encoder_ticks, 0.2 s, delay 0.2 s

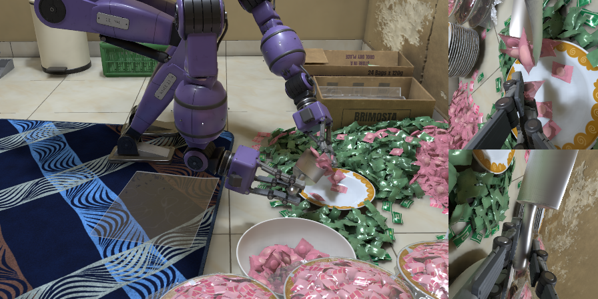R joints 46 58 -88 60 -64 -80 86, 448 -506 142, 94 -23 -26, 24 -11 96, 19. L joints 85 0 -80 28 -10 5 8, 576 -312 112, 29 -73 -62, -81 15 -56, 0. Torso joints 19. Camera 276 -1444 745, 0 88 -47, 100 0 0
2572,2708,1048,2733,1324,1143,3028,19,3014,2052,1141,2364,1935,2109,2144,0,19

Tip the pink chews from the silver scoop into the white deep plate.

2568,2712,1048,2734,1321,1141,3035,0,3014,2050,1149,2340,1934,2131,2139,0,19
